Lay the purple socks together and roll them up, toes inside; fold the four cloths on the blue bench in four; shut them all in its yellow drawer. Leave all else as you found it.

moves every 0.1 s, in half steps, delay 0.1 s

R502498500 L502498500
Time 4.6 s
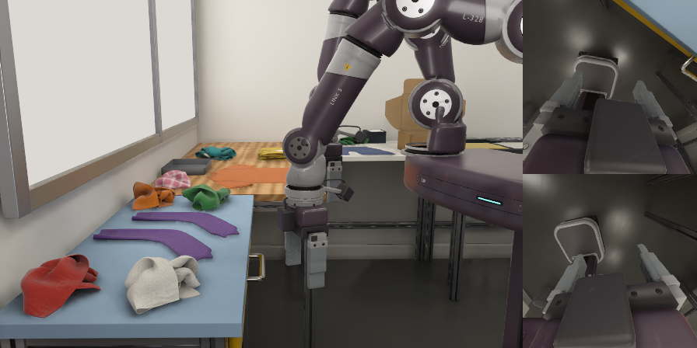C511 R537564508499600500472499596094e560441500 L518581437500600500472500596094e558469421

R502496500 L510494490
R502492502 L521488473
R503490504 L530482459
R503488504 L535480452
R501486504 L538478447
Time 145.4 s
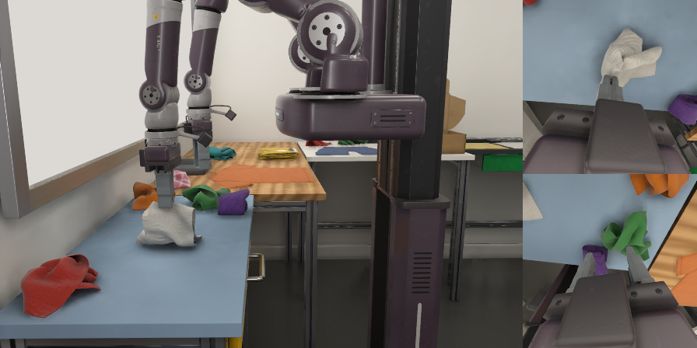C511 R458553551500600501463500593051e481430549 L449563475500600500512500599002e465438471

R495506454498476502494 L499536456500506500500
R495506456500476502500 L497534456500506500500
R495504456500474500494 L497536456500506502500
R495504456498474500500 L499536458500506502500
R495504464498480500494 L499528466500504500500
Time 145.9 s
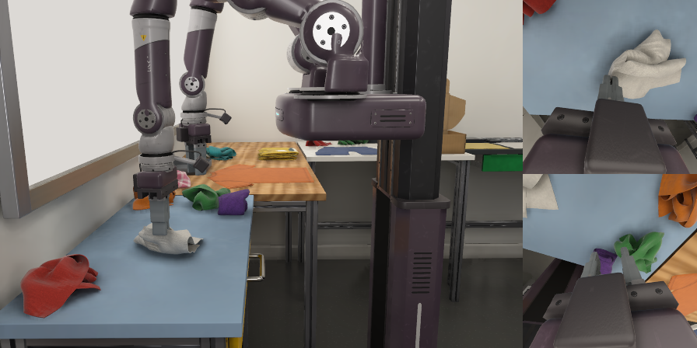C511 R456555538500600500442500581039e479432541 L449573463500600500517500599002e459447462

R498502476500488500500 L498516478500504500500
R500500488500494500495 L498506490
L500500498
hold
hold
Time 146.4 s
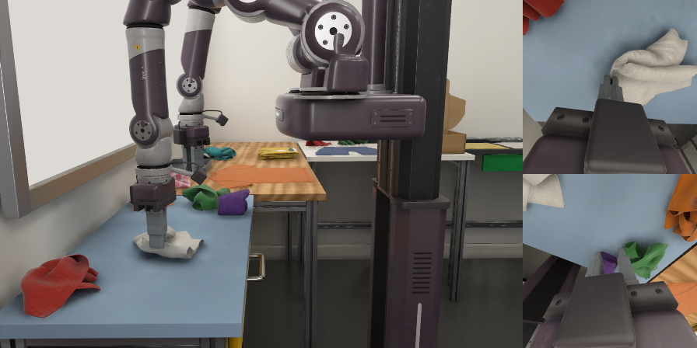C511 R455555535500600501437500578028e479432538 L448576460500600500519500598002e457450459

hold
hold
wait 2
L502504498500500500526
L502508498
L502506498
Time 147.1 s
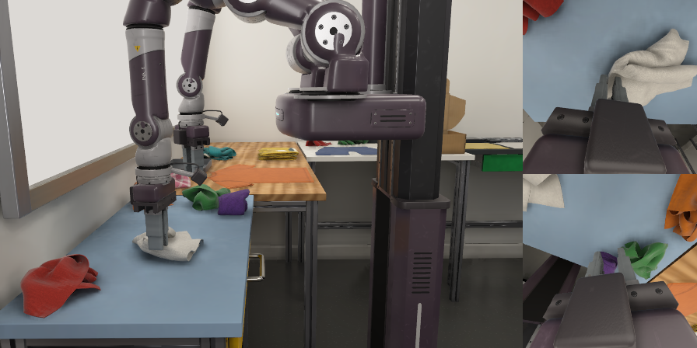C511 R455555535500600500437500578028e479432538 L448577460500600500519500598027e457450459

hold
hold
hold
R502502490498508500500 L502488496
R502506480498518500500 L504476492
R500510472500526500500 L508466488
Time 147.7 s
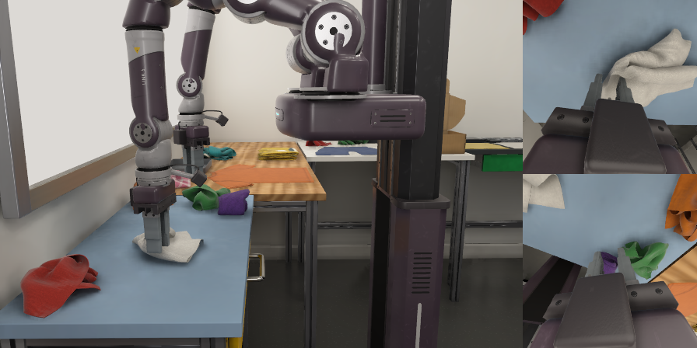C511 R455556533500600500441500581028e479433537 L448576459500600500519500598028e458449458

R499512466500530500500 L508462488
R499514462498532502500 L510466490500506500500
R499514462498534502500 L510474494500512498500
R497512462498534500500 L510482498500518498500
R497512462496532500500 L510488500500522500500
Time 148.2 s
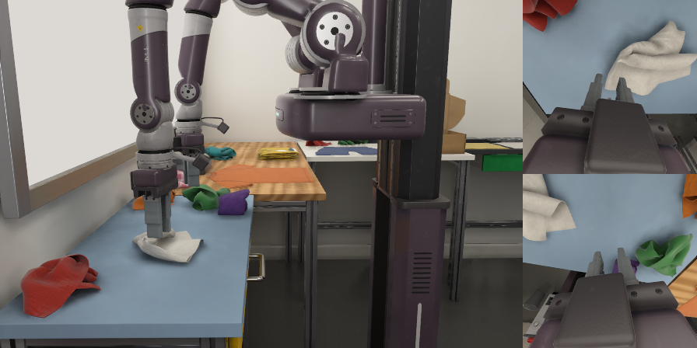C511 R455560524500600499467501594028e477437530 L450567457500600500525500597028e461441456

R497514462496532500500 L510492502500522500500
R499514464498534500500 L512492502500522500500
R499514464498534500500 L512492502500524500500
R499512462498532502500 L514492502500524500500
R499512462498532502500 L514494502500522500500
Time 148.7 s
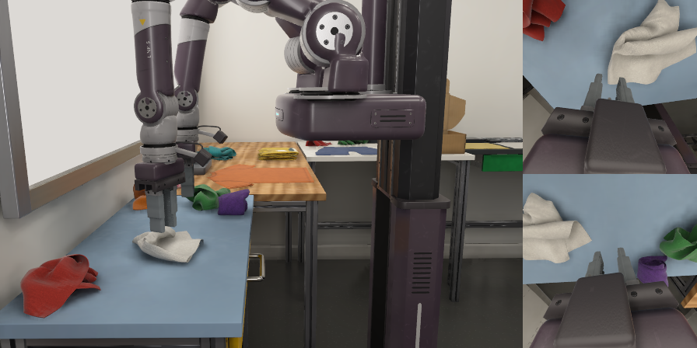C511 R454564514500600497495503600028e476441524 L452566457500600500543500590028e462439456

R499514462496534500500 L514494502500522500500
R497518464496534500500 L514492502500522500500
R498524468498532500500 L512492502500522500500
R500538476498528500500 L512494502500522500500
R502552482500522502500 L512494502500522500500
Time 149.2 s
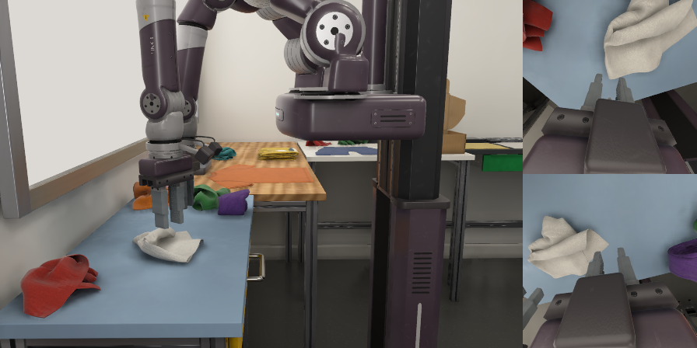C511 R453570504498600496529505596028e474448516 L455564457500600500563500577028e464437456

R502546490500516502500 L510494502500518500500
R502532494498512500500 L508496502498512500500
R500514496 Le488498504
R502502500 Le484498502
R502498502500500502500 L504498500500500500500e482498500
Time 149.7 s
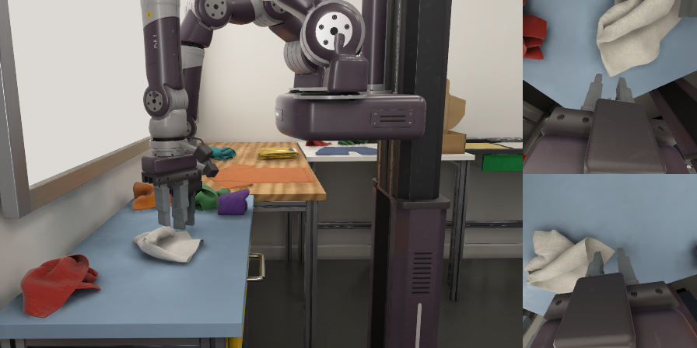C511 R453579501498600496540505591028e472455513 L456563457500600500572500569028e465436457

hold
Le486500502
L502498502e486500502
Le504502502
hold
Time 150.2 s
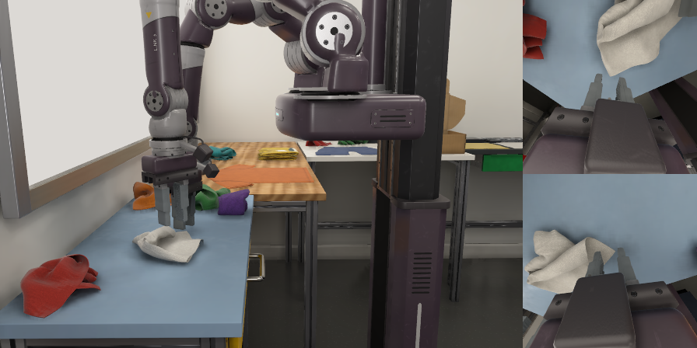C511 R453579501497600496540505591028e472455513 L456563457500600500572500569028e465436457

hold
R502506500
R502514498
R502516498
R502514498
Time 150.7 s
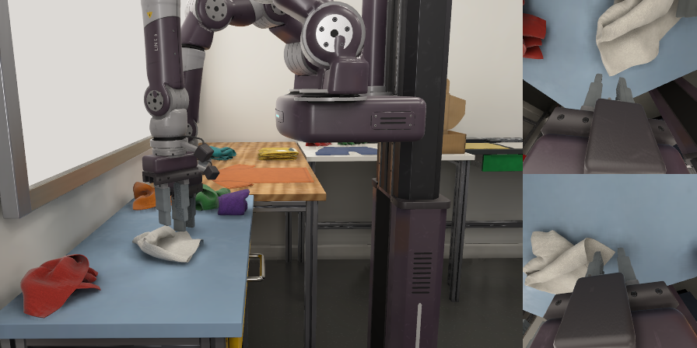C511 R453581501497600496540505591028e472458513 L457563458500600500572500569028e465436457

R502510500
R502504500
hold
hold
R502502500
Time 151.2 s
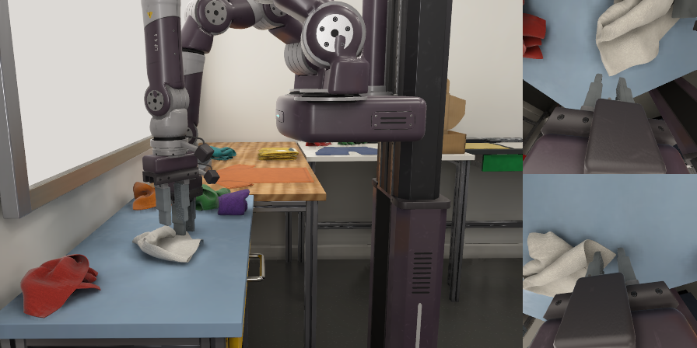C511 R453583501497600496540505591028e472459513 L457563458500600500572500569028e465436457

hold
hold
R502502500500500500494
R500502498
R500502496500500500494
R500502496500500500494
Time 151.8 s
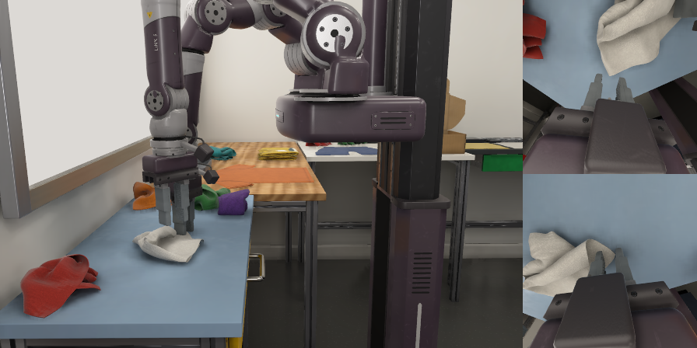C511 R453583500497600496540505591018e472459512 L457563458500600500572500569028e465436457

R500502498500500500494
R500502498500500500494
R502502498500500500496
R502502498500500500497
R502502500500500500497
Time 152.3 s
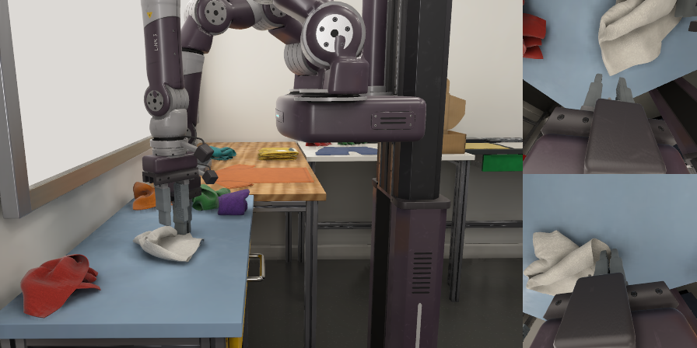C511 R453583499497600496540505591005e472459512 L457563458500600500572500569028e465436457

hold
R504502502500500500497
hold
hold
R502488506500500500504
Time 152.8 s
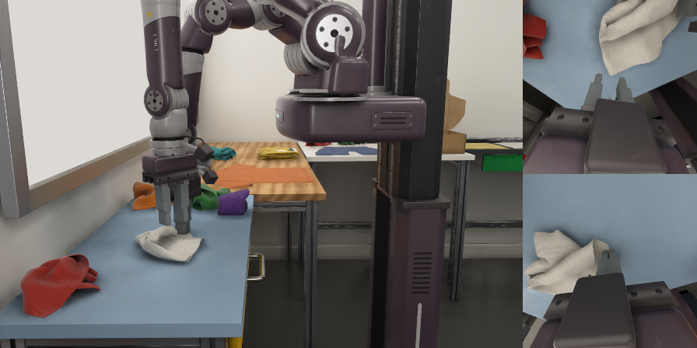C511 R453583499497600495540505591001e472459512 L457563457500600500572500569028e465436457

R504476514
R504472524
R507476538
R509484546
R511492552
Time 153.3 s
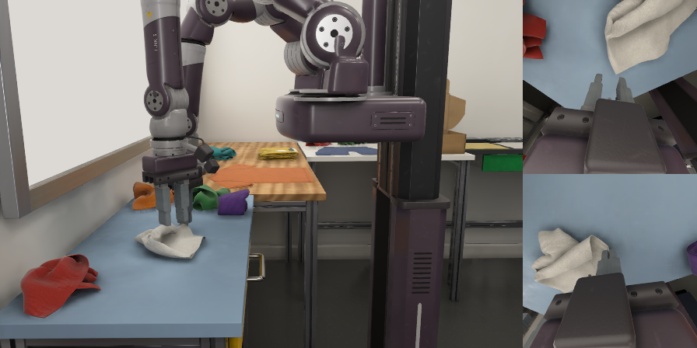C511 R454577507497600495540506591002e473453518 L457563457500600500572500569028e465436457

R511494554
R511494552
R511496542
R508496528
R506498514
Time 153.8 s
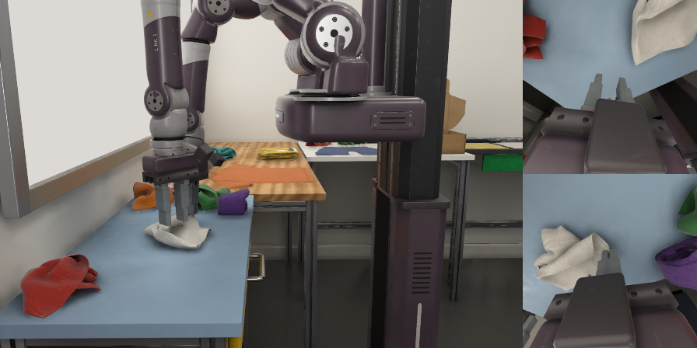C511 R455576518497600495541506591002e474451526 L457563458500600500572500569028e465436457

hold
hold
hold
hold
R500482500500490500500 L502494500502504504522
R500464498502480498500 L502490502506508506500
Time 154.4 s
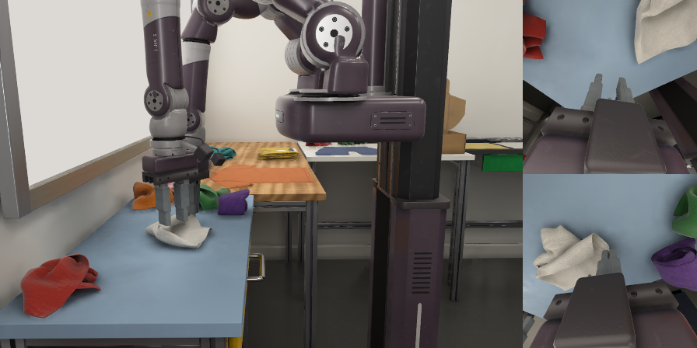C511 R456575519497600496540505592002e475450527 L457563458500600500572500569030e466436456

R502450496502474498500 L504486502510510506500
R500442494502470500500 L506486502514512506500
R500438494502468498500 L506486504514512508500
R502436494504466498500 L506484504514512508500
R500436494504466498500 L504482504512512508500
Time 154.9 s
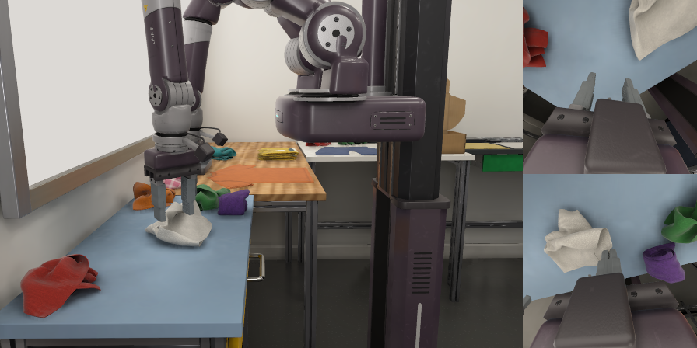C511 R455561517499600497514503599002e479436527 L457559458494599511579498561050e466432451

R500438494502466498500 L504484504512514510500
R500438494502466498500 L504484504514514510500
R500438494504466498500 L504482504514514508500
R500442494502466500500 L504482504514512508500
R500448496500466500500 L504482504514512508500
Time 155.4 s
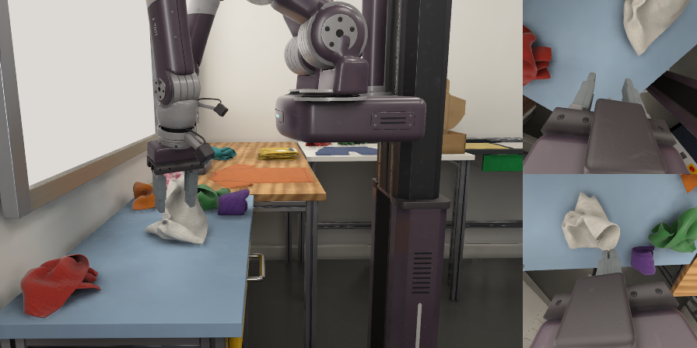C511 R455544516500600500482500598002e488425528 L458554459489596524587497550050e468430444

R500454498500466500500 L504484504514514508500
R498458498498466502500 L504484504512514508500
R498462498496466502500 L502484504512512508500
R498464498496466500500 L502484504514512510500
R498464498498466500500 L504484504514512510500
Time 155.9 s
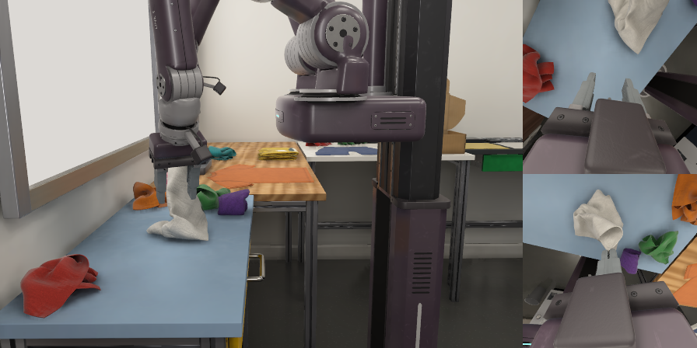C511 R454532515499600498451501587002e494418531 L458550460486592537592499539050e470428437

R500462498498468502500 L504484506514512508500
R500462500496468502500 L502486506514512506500
R498462500496466502500 L502486506516512504500
R498464500496466502500 L502486508518510502500
R498464498498466502500 L502488508518510502500
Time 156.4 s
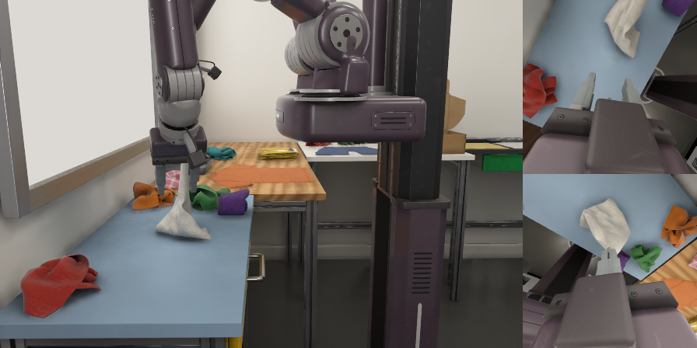C511 R453522514498600494426502568002e499413534 L458546461486585551596499528050e471429431

R500464498498468502500 L502488508518510504500
R500462498496468502500 L502488510518510504500
R500462500496466502500 L502488510518510504500
R498462500496466502500 L502488510516512504500
R498464500498468500500 L502488508516510504500
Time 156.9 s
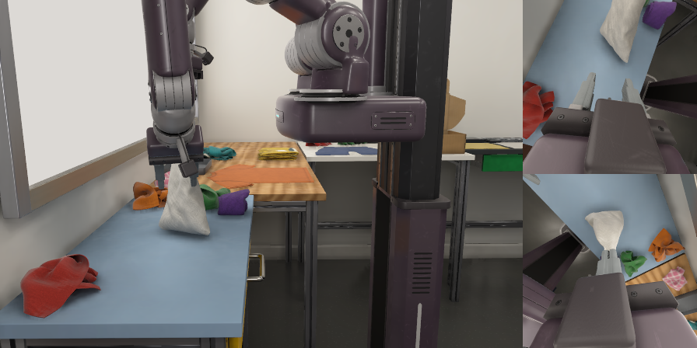C511 R453512514498600491409502541002e504409536 L458544463489574566598498518050e471432426

R498464498498468500500 L502488508518510504500
R498462498496466502500 L500488508518510504500
R500462500496466502500 L502488510516510502500
R500462500496466502500 L502486510516510504500
R498464500496468502500 L502488510516510504500
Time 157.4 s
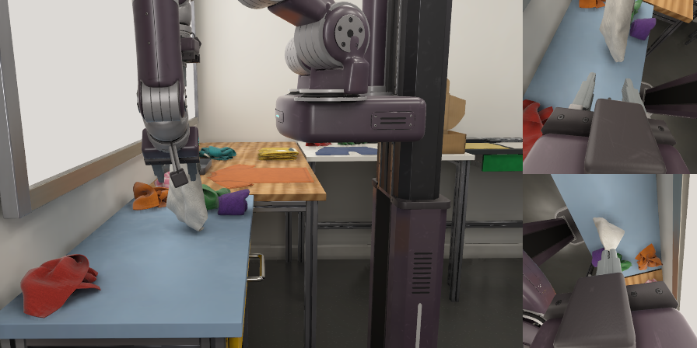C511 R452502513500599488401501510002e508407538 L458541465495563577600499508050e469436423

R500472500498476502500 L502490506514508502500
R500480500498482502500 L502492504510506502500
L502496504
R502496502500498500500
hold
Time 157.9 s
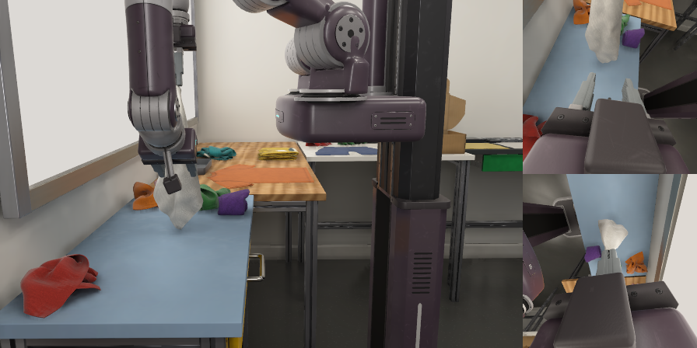C511 R451497513501599486400500493002e509406539 L458539466498556583600500502050e468439421

hold
hold
hold
hold
hold
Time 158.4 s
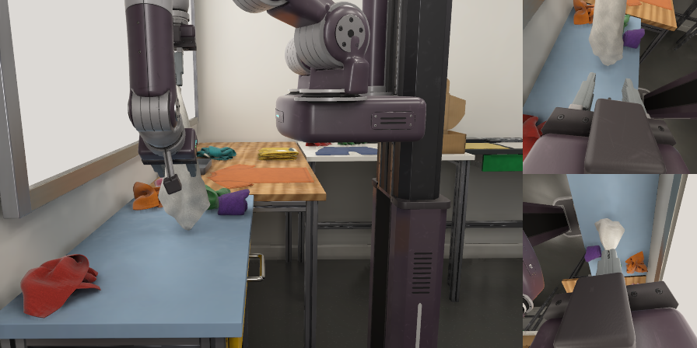C511 R451497513501599486400500493002e509406539 L458539466498556583600500502050e468439421

hold
hold
hold
hold
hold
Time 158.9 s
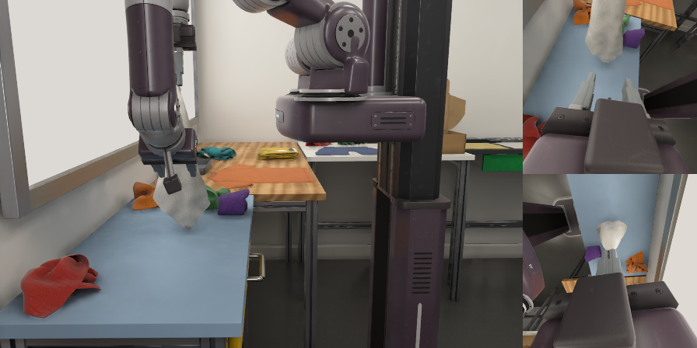C511 R451497513501599486400500493002e509406539 L458539466498556583600500502050e468439421

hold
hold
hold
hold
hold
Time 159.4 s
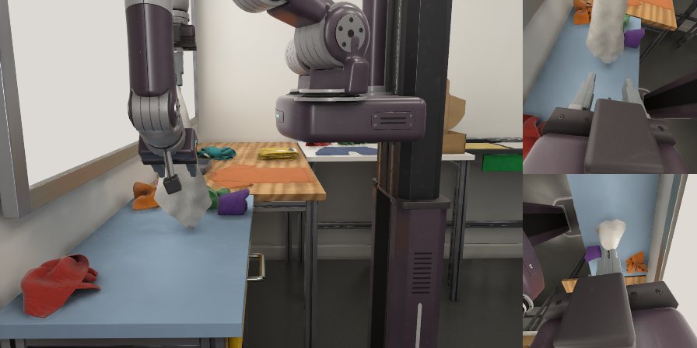C511 R451497513501599486400500493002e509406539 L458539466498556583600500502050e468439421

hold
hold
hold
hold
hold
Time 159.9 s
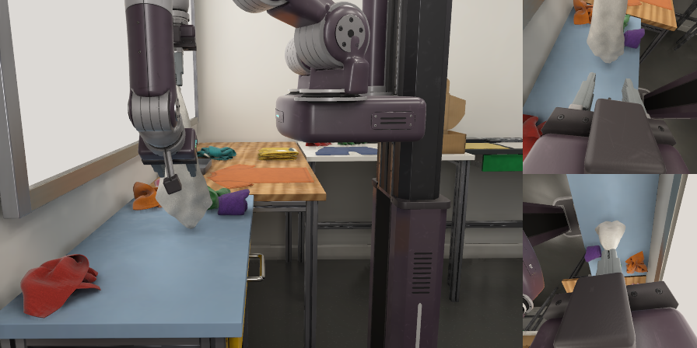C511 R451497513501599486400500493002e509406539 L458539466498556583600500502050e468439421

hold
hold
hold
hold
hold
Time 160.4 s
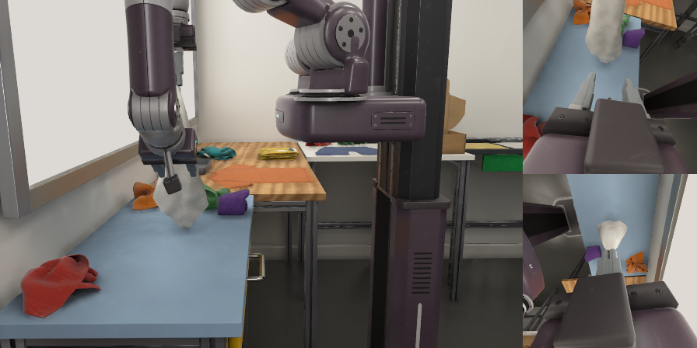C511 R451497513501599486400500493002e509406539 L458539466498556583600500502050e468439421

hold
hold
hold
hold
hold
